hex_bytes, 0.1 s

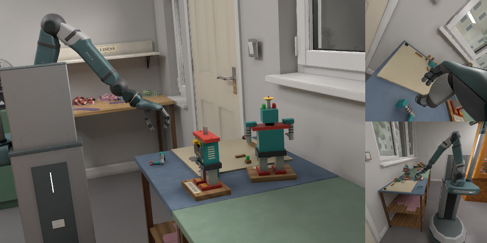R -135 405 1736, 17 99 -1, 98 -17 -2, 37, tips 15 21 124, 24 73 126, 6 73 126. Base. Camera 557, -2 22 98, 100 8 0

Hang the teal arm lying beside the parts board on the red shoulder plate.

7F37EC8C58017FE8079D3800800800800800800800800800800800800
